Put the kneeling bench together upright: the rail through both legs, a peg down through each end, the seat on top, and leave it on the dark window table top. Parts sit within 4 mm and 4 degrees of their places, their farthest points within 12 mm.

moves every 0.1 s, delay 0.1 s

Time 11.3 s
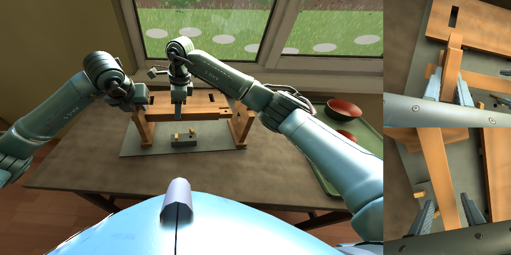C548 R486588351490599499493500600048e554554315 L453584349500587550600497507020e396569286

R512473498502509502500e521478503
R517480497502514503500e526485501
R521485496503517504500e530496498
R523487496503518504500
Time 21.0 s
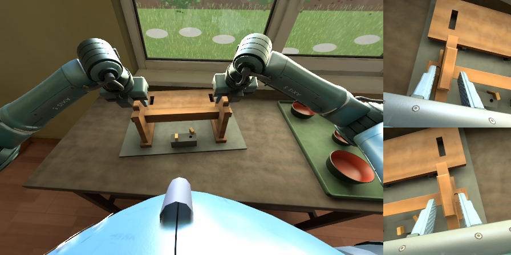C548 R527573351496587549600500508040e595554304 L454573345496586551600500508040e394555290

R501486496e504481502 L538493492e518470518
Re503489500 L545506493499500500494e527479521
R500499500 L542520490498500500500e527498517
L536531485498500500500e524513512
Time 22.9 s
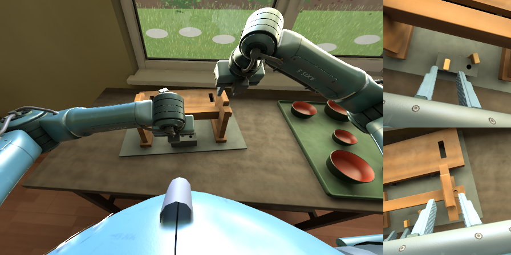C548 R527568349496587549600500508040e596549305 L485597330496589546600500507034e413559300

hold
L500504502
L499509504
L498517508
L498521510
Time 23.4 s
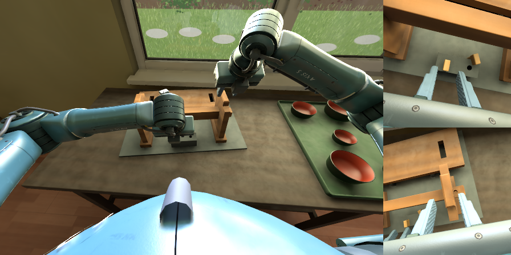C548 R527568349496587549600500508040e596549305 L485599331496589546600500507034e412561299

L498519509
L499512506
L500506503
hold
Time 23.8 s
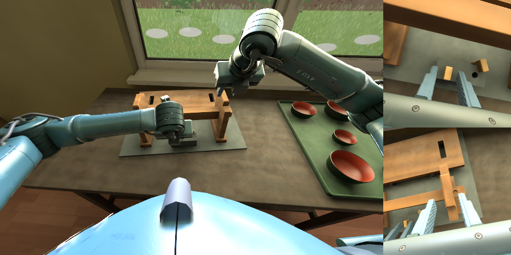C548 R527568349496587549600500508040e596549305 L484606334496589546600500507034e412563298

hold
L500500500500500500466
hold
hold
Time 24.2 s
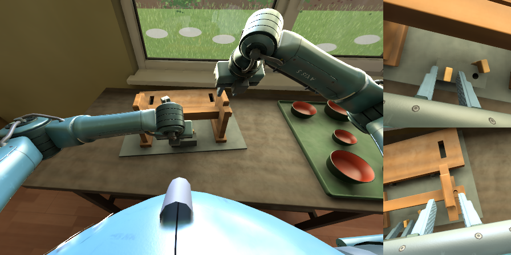C548 R527568349496587549600500508040e596549305 L484606334496589546600500507024e412563298

hold
hold
hold
hold
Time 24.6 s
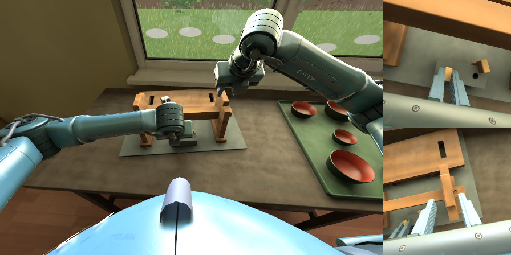C548 R527568349496587549600500508040e596549305 L484606334496589546600500507011e412563298

hold
L500494500
L500487500
L500477501
L499469501
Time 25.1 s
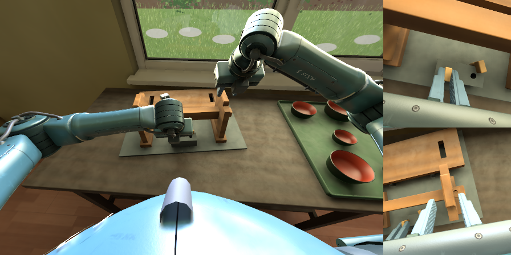C548 R527568349496587549600500508040e596549305 L484601335496589546600500507011e412561299

L494464502499504500500
L489463504500508500500
R499500500 L484463506500513500500
R497500500 L480461507500518500500
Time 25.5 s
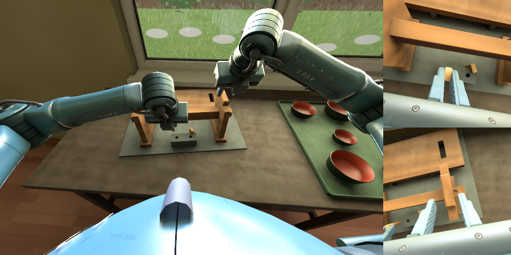C548 R527568349496587549600500508040e596549305 L480586336502589546600500496011e407553299

R489501498 L478461507500520500500
R481503495500499500500e487493508 L478460507500520500500
R471505493500497500500e484490510 L478462506500520500500
R466506492499495500500e477494512 L478463507500520500500
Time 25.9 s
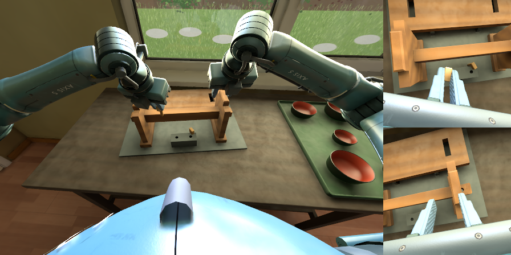C548 R519570348496587549600500510040e591547308 L471569339515589544594500467011e395545293

R465507492499494500500e478500511 L475469507500520500500
R470510492499493501500 L474478507500520500500
R479513493500493501500 L471487508500520500500
R487517494499493500500 L469495509500520500500
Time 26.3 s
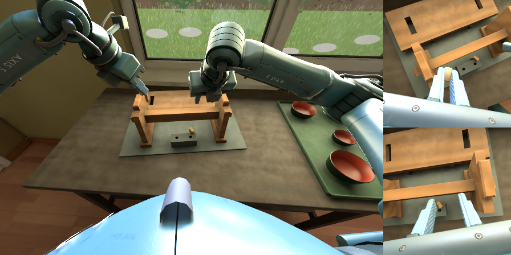C548 R507574344491587548598500519040e583548311 L460559342527589537581500441011e387542286

R492520495499493500500 L468500509500520500500
R495520495499493501500 L470501508500520500500
R496520495499492501500 L474502508501520500500
R496520495499493501494 L479504507501520500500
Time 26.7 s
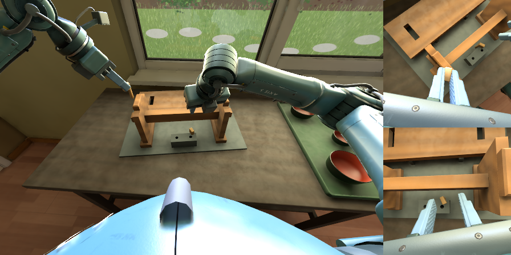C548 R504582342485588545596501529040e585553310 L447559345537588528561500420011e382544280

R496521495499493500500 L487508505500520500500
R497521495500493500500 L494511504500520500500
R497520496500493500500 L499513504500520500500
R496519496499493501500 L501513503500519500500
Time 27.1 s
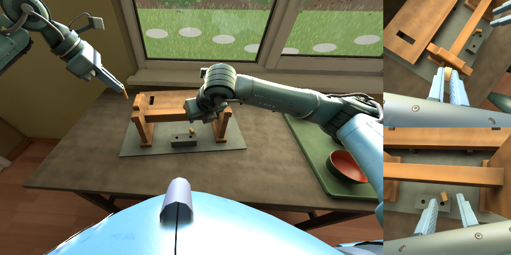C548 R503591340481588543592501539034e586557308 L444563347544588516535500406011e383547281

R496518495499493501500 L501512502500519500500
R497516496499493500500 L501511502500518500500
R498511497500495500500 L501508502500514500500
R499506499500497500500 L500505501500508500500
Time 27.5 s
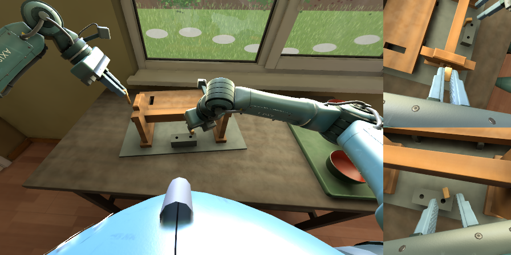C548 R501597338476589540588502547034e588560306 L444568348547588505511500401011e386548284

hold
R500501499 L500500500500501500500
hold
R500500500
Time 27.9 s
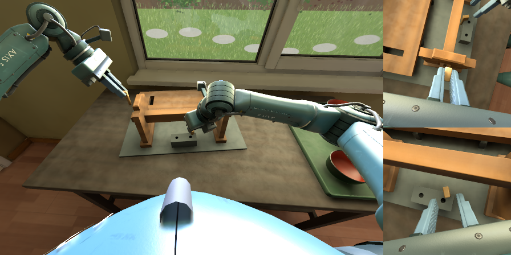C548 R501598338476589539587502548034e588561306 L444568348547588503508500400011e386548285

R499500501 L500501500
R498503502 L502505500
R497508503 L503511500
R496516506 L506519500
R495520509 L507524500501500500500
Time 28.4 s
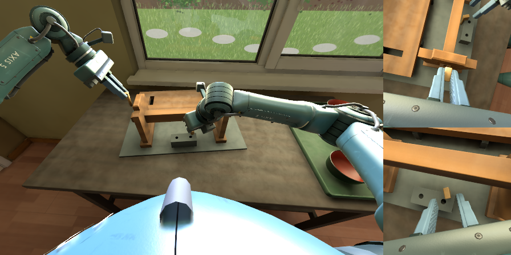C548 R500601339476589539587503548034e587562306 L445571348547588503508500400011e386550284

R495518508499500500500 L506521500
R496512505499500500466 L503513500
R498505503500500500500 L502510500
L501512500
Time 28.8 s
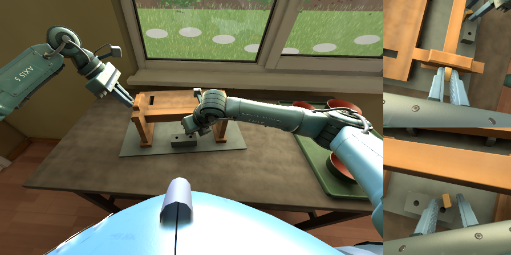C548 R499607342476589538587503548033e585565306 L447578348547588504508500400011e386553284

L501515500
L501517500
L502521500
R500501500 L502524500
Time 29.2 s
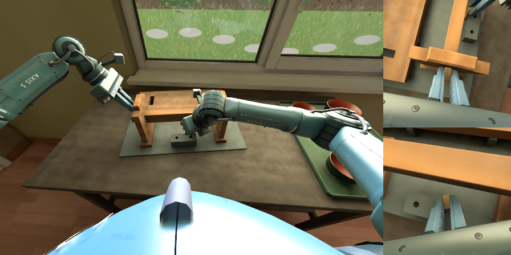C548 R498607342476589539588503548011e585565306 L447584349547588505508501400011e386556283

L502524500
L503521500
L503517500
hold
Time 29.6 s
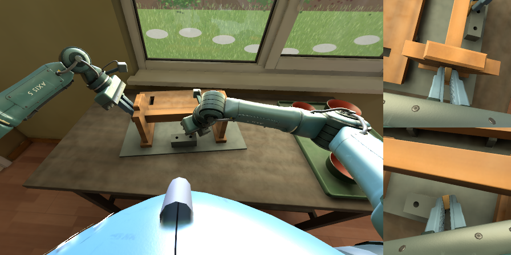C548 R498607343476589539588502548011e585565307 L447589349548588505508502400011e386558283

L502514500
L501509500
L500506500
L500503500
L500502500
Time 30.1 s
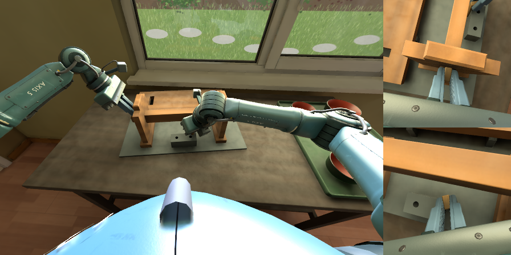C548 R498607342476589539588503548011e585565306 L447588349548588505508501400011e386557282

hold
hold
R500495500 L500502500499500501517
R500488500
R501476500
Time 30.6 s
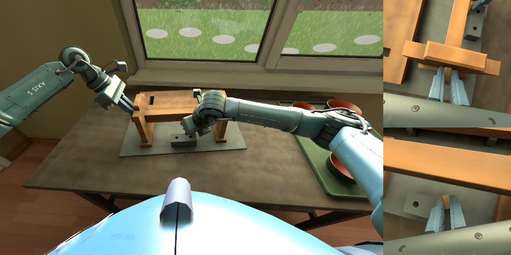C548 R499606342476589539588503548011e585564306 L447589349547588504508500400019e386557282

R502467501
R506463501500496500500
R510463501500492500500 L499499500
R515462502501487500500 L497494499
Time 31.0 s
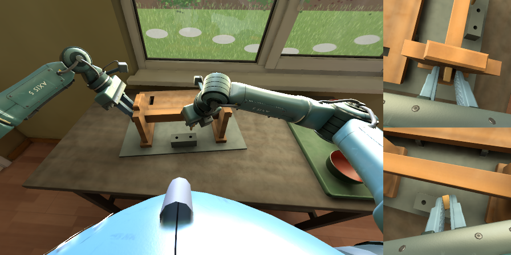C548 R500594342475589538586503550011e586559308 L447589349547588503508500400028e386557282

R518460501501483500500 L493487499
R519459501500480500500 L489479500500498499500
R519458501500480500500 L485475502499496498500
R519460501500480500500 L486482505497492495500
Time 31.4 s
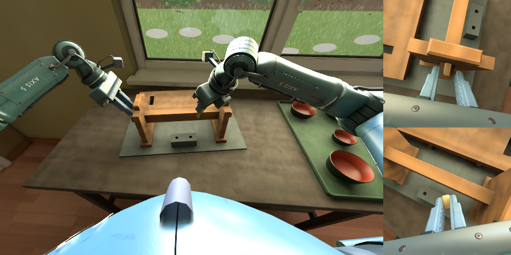C548 R507577343467589532572502569011e594551306 L445584348547588504509500400028e385555282

R521463502501480499500 L488492509495487493500
R523472505501480499500 L491501512493484492500
R526482508500480500500 L492505514493484491500
R528491511500480500500 L493508516494484491500
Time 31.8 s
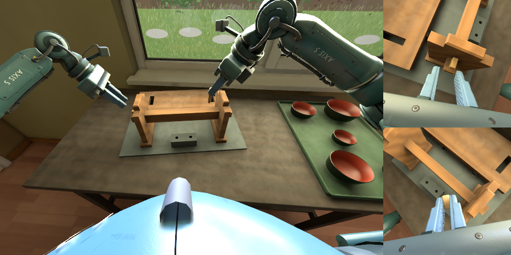C548 R517561344459589520546501589011e601544302 L439579353555583507528490404028e384555281

R530497512501480500500 L492509516494483492500
R531500513501480500500 L492509516494483492500
R529502513500480500500 L493509516494483491500
R524506512500480499500 L494510517494483491500
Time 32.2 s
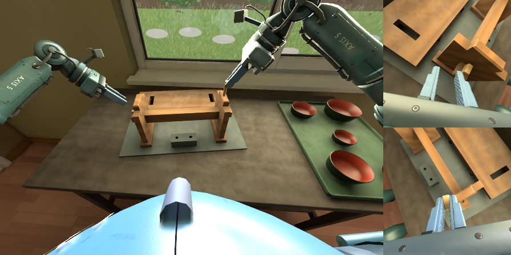C548 R530560350454588508519501598011e604545300 L436583359563576514548477415028e384558280

R516511511501482499500 L494510517494484491500
R508517510501486500500 L494511517493483491500
R502520509501491500500 L495511517493483492521
R499516506 L496511516494484492500
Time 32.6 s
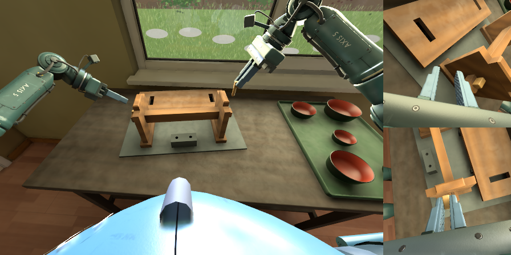C548 R536565354453588497495501600011e602547301 L433587366568570523563462432028e386561280

R499510504 L496511516494484492500
R500504502500500500500 L496511516494483491500
L497512516494483491500
R500500500 L498513516494483492500
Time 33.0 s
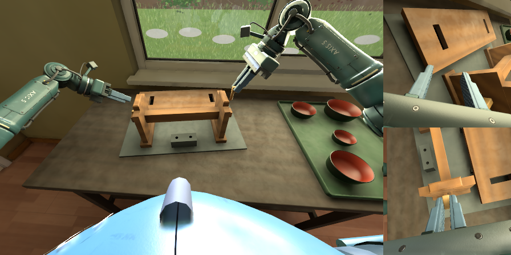C548 R536569355454589496493501600011e601548301 L432592373569563534571448453049e387564280

L498513516494483492500
L498513516494484492500
L498513516494484492500
L499513516493483491500
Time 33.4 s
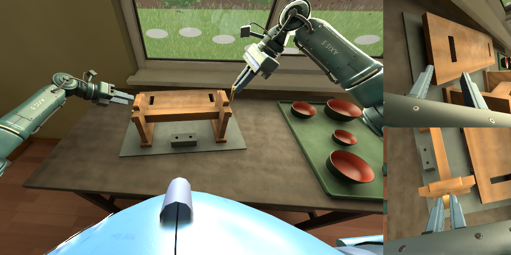C548 R535569355454589496493501600011e601548301 L431597380567559545572435476049e389567281

L499513515494483491500
L499511513494485492500
L499510510495487494500
L499505506497491496500
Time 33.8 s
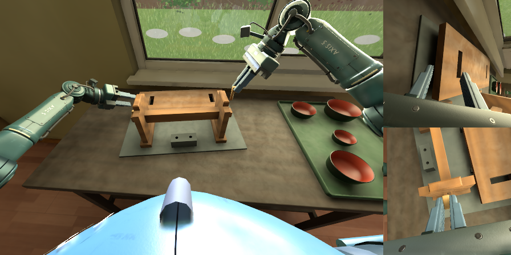C548 R535569355454589496493501600011e601548301 L430603386563555555567425499049e391570281

L500503502499495498500
hold
hold
hold
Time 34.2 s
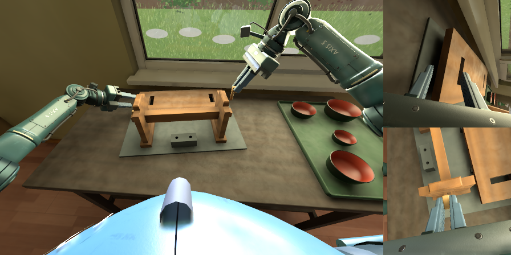C548 R535569355454588496493501600011e601548301 L430604387561554558564424504049e391570281

R498505500
R497512500500499500500
R495520499
R493525499500499499500
R494521500
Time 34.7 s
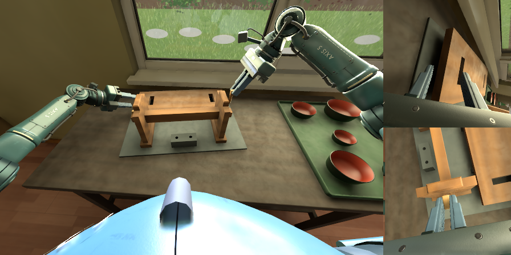C548 R534573355454588496492501600011e601550301 L430604387561555558564424504049e391570281

R496514500
R498510500
R499511500
R500515500 L500500501
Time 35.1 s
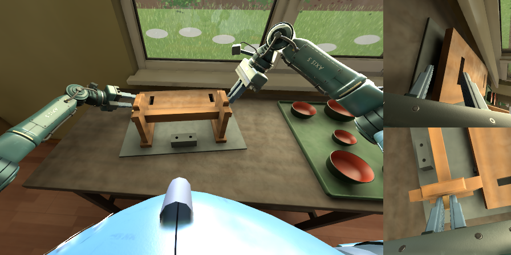C548 R532581355454589496492501600011e601554300 L430604387561555558565424504049e391570281

R499517500
R499519500
R498519500e502504497
R498518500
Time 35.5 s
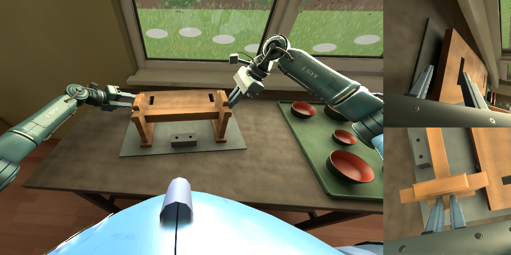C548 R532588355455589496492501600011e601556299 L430604388561555558565424504049e391570281

R498515500
R498517500
L500502501499500500500
R499514500
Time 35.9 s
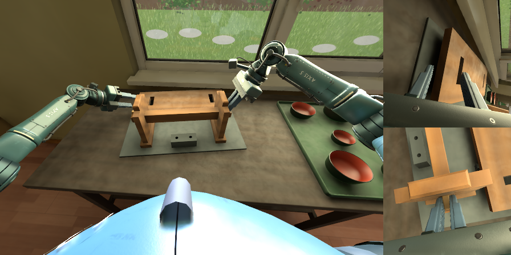C548 R532590356454589496492500600011e602556300 L430604388561554558565424504049e391571282

R500510500
R500506500
R501503500
R501502500
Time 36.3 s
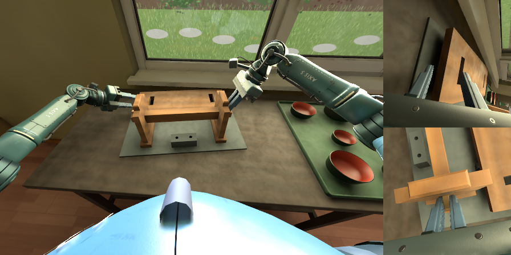C548 R532589355454589496492500600011e602556299 L430604388561555558564424505049e391570281

hold
hold
R501502500500500499517
hold
hold
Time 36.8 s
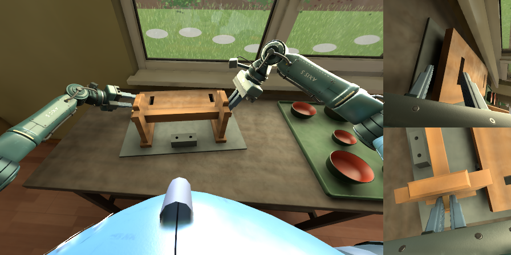C548 R532590355454589496492500600018e602556299 L430604387561555558565424505049e391570281

hold
hold
hold
R501497500
R504491500
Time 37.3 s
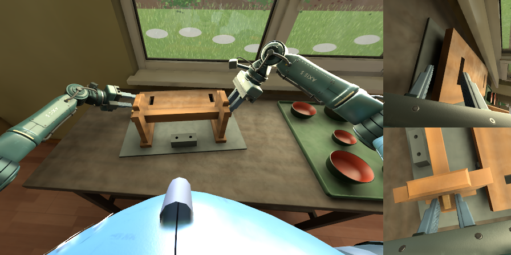C548 R532590355455589496492501600028e602556299 L430604387561555558565424505049e391570281

R509483501500501501500
R514475502499503502500
R514477505497506503500
R511487509495511505500
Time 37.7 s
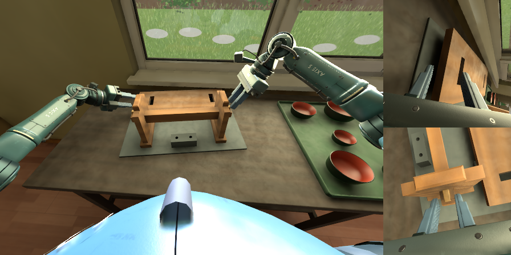C548 R537582356453588496495501600028e604553298 L430604387561555558565424505049e391570281

R508497512493515506500
R507504514492516507500
R506506517493517508500
R505508517493517508500
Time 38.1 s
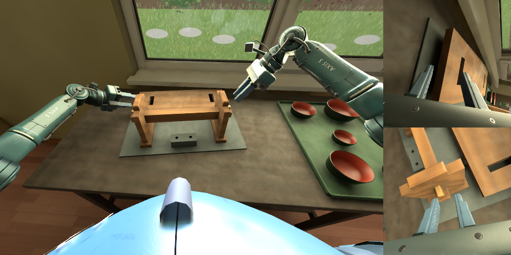C548 R540580360446584498512510599028e604553298 L430604387561555558565424505049e391570281

R505509517492517508500
R504509517492516508500
R504509517493517508500
R504509518493517507500
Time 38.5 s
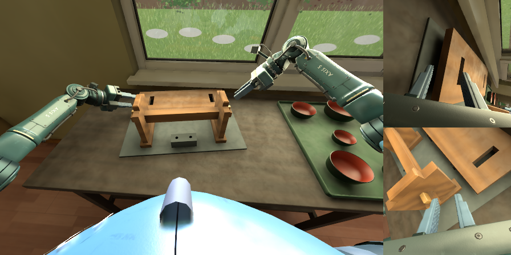C548 R542584367436577503534524591028e604556297 L430604387561555558565424505049e391570281

R504510517493517507500
R502511518493517508500
R502511517493517508521
R501511517492516508500
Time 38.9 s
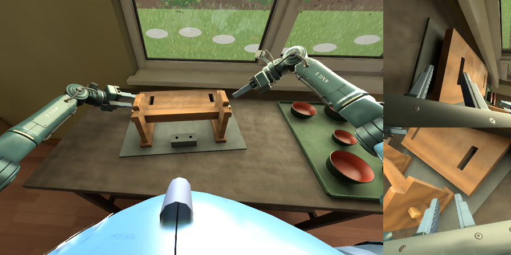C548 R543589376430570514553540575028e603560297 L430604387561555558565424505049e391570281

R501511517493516507500
R501512517493517507500
R501512517493517508500
R500512517493517508500
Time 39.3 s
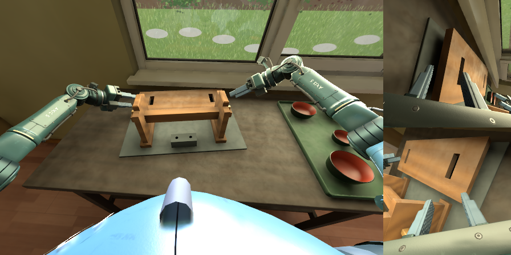C548 R544593382427565522563552558049e602562297 L430604387561555558565424505049e391570281

R500513516492517507500
R500513516492517507500
R500514516493516508500
R499514516493517508500
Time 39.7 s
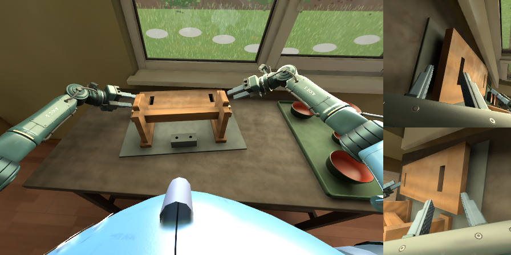C548 R544599390427559535568566531049e599567297 L430604387561555558565424505049e391570281

R499512514493516507500
R499510511494515506500
R499507508495512505500
R499504505497507503500
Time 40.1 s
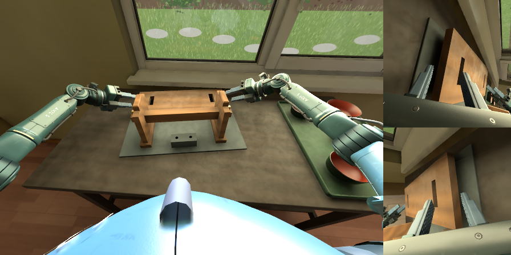C548 R544604395431556546566575509049e597569297 L430604387561555558565424505049e391570281

R499502502499503502500
hold
R500500500500500500500
hold
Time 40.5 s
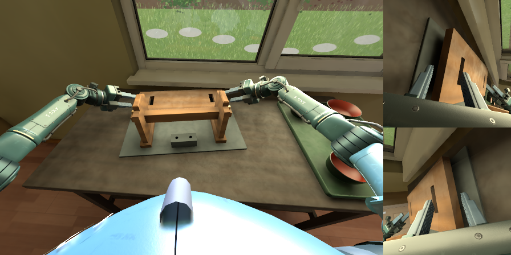C548 R543605396431555548564576505049e597570297 L430604387561555558565424505049e391570281

hold
R497503502 L503502503
R493506504 L506505506
R487510508 L511509511500500499500
R485512511499500500500 L514512513
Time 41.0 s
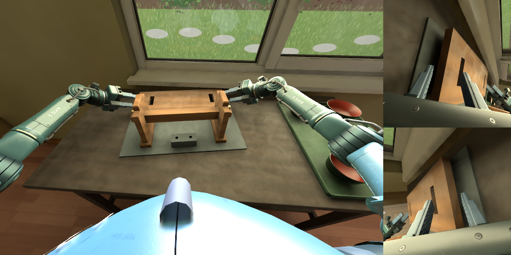C548 R541606398431555548564576505049e594570299 L432605389561555557564424505049e394571283

R486511510 L513510512
R491508506 L508507508
R496504503 L503503504
L501502501
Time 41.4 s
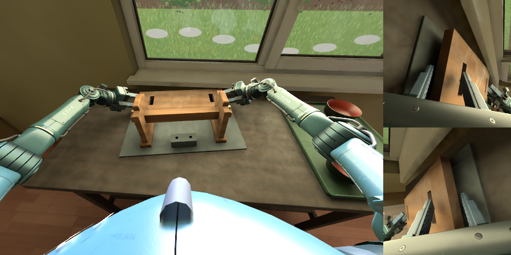C548 R537610401431555547564576504049e588571302 L436609393561554557564423504049e399572287

hold
R500500499500500500460 L500500499500499500460
R500500500500500500460 L500500500500499500460
R501500500500500500460 L500500500500500500460
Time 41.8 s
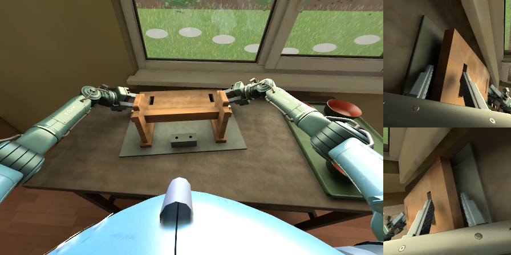C548 R536610401431555547564576504044e588571302 L437609394561554558564423505049e399572287

R500499500500500500462
hold
hold
L500500500500500500460
